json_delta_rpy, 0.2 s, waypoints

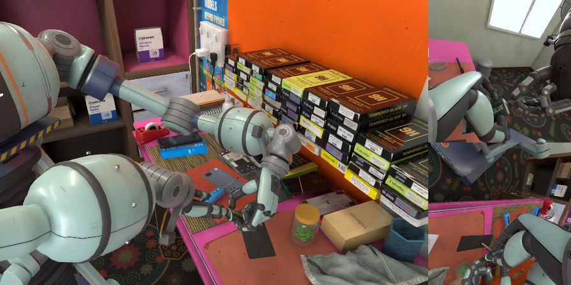R 530 98 189, 68 53 -51, -73 39 -56, 0, tips 15 37 125, 24 53 125, 6 51 125, -10 41 62. L 554 117 160, -68 -34 -65, -54 83 13, 18, tips 17 -23 107, 17 -69 108, 6 -43 70, -10 -41 62. Camera 687 -360 671, -29 79 -53, 94 34 0

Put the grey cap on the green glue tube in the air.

{"right": {"position": {"x": -0.2, "y": -0.2, "z": 0.2}, "rotation": {"roll": 0.3, "pitch": 0.1, "yaw": -0.2}, "thumb": {"thumb_x": 2.0, "thumb_y": 8.5, "thumb_z": -3.0}, "index": {"index_x": -1.5, "index_y": -4.5, "index_z": -1.5}, "middle": {"middle_x": 0.0, "middle_y": -1.1, "middle_z": -0.5}, "ring": {"ring_x": 0.0, "ring_y": 0.5, "ring_z": -1.1}}, "left": {"position": {"x": 0.0, "y": -0.1, "z": 0.1}, "grip": 0.16, "thumb": {"thumb_x": 0.1, "thumb_y": -0.9, "thumb_z": -0.3}, "index": {"index_x": 0.0, "index_y": 3.0, "index_z": -1.0}, "middle": {"middle_x": 0.0, "middle_y": 0.0, "middle_z": 0.2}, "ring": {"ring_x": 0.0, "ring_y": -0.3, "ring_z": 0.0}}}
